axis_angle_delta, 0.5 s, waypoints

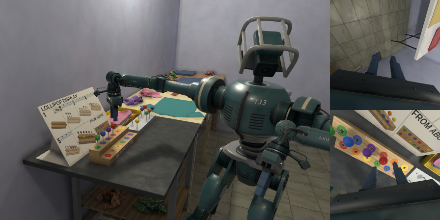R 336 -597 164, 0 0 -100, -35 -94 0, 40. L 410 217 181, 57 0 -82, 82 1 57, 28. Base. Camera 1122 424 659, -72 -62 -33, -67 74 7

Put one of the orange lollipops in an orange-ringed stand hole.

right position: -18.1 -8.3 -1.7; rotation: 0.28 0.96 0.01 0.2
left position: 0.0 0.0 0.0; rotation: 0.81 0.27 0.53 0.1
base: 0.0 0.0 0.0
